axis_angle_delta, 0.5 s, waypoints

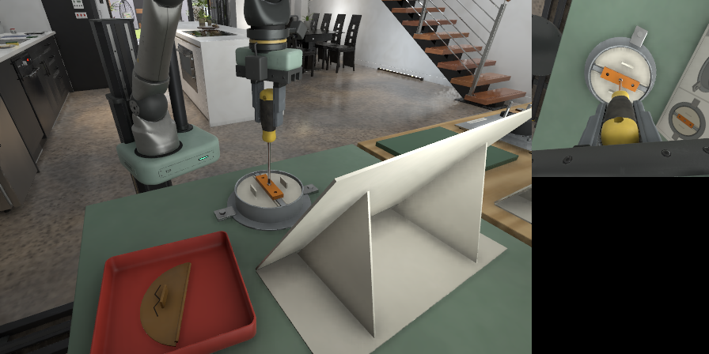R 601 16 202, 1 0 -100, 98 21 1, 32. Base. Camera 981 -338 388, -63 57 -52, 68 74 -1

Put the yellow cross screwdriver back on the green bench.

position: -2.4 2.8 3.1; rotation: -0.21 -0.24 0.95 43.3; gripper: 2.1
base: 0.0 0.0 0.0
